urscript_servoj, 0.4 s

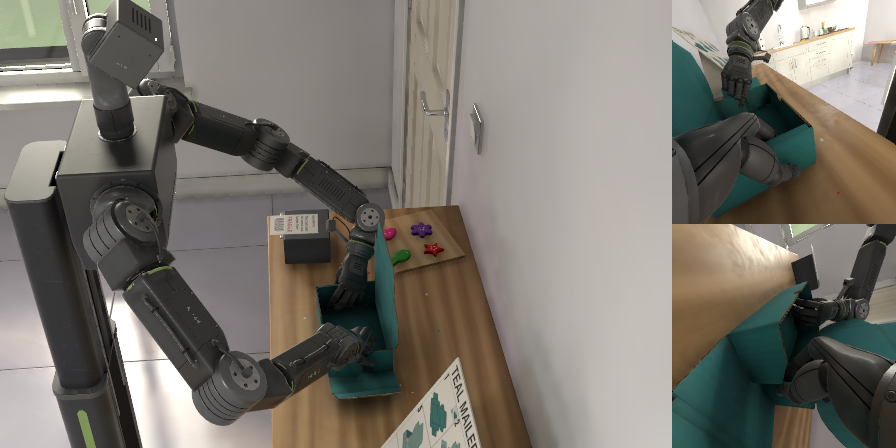R joints 45 46 -82 95 67 -21 -56, 484 -102 34, 50 5 -87, -3 100 4, 0, tips 7 36 103, 14 45 106, 5 38 53, -8 36 47, -18 35 43. L joints 51 28 -80 60 117 -71 -68, 426 99 23, -47 -7 -88, 0 100 -8, 7, tips 13 -26 105, 18 -45 105, 4 -46 105, -10 -43 102, -24 -44 91. Torso joints 893. Base. Camera 363 -1424 1397, 4 80 -60, 100 -6 -2
servoj([0.7835, 0.7946, -1.4374, 1.6594, 1.1701, -0.3721, -0.9860]) # right
rq_move(255) # right
set_thumb([0.007, 0.036, 0.103]) # right
set_index([0.014, 0.045, 0.106]) # right
set_middle([0.005, 0.038, 0.053]) # right
set_ring([-0.008, 0.036, 0.047]) # right
set_little([-0.018, 0.035, 0.043]) # right
servoj([0.8895, 0.4971, -1.4017, 1.0444, 2.0415, -1.2355, -1.1918]) # left
rq_move(234) # left
set_thumb([0.013, -0.026, 0.105]) # left
set_index([0.018, -0.045, 0.105]) # left
set_middle([0.004, -0.046, 0.105]) # left
set_ring([-0.010, -0.043, 0.102]) # left
set_little([-0.024, -0.044, 0.091]) # left
set_torso([0.893])
set_base([0.000, 0.000, 0.0000])

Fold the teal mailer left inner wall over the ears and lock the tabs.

servoj([0.7897, 0.7823, -1.4476, 1.6361, 1.1937, -0.3691, -1.0102]) # right
rq_move(253) # right
set_thumb([0.018, 0.071, 0.081]) # right
set_index([0.023, 0.008, 0.080]) # right
set_little([-0.018, 0.034, 0.044]) # right
servoj([0.8825, 0.4159, -1.4014, 0.8720, 2.0849, -1.3331, -1.2328]) # left
rq_move(255) # left
set_thumb([0.018, -0.067, 0.081]) # left
set_index([0.016, -0.026, 0.095]) # left
set_middle([0.004, -0.038, 0.100]) # left
set_ring([-0.010, -0.038, 0.100]) # left
set_little([-0.023, -0.043, 0.091]) # left
set_torso([0.891])
set_base([0.000, 0.000, -0.0005])
